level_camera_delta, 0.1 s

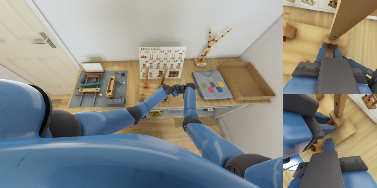R 237 813 472, -56 78 28, 44 -1 90, 0. L 184 808 502, 3 83 55, 100 0 -5, 27. Base. Camera 1593, 0 87 48, 100 0 0

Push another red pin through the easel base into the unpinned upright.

R500511499499500499501 L500502501500500500503
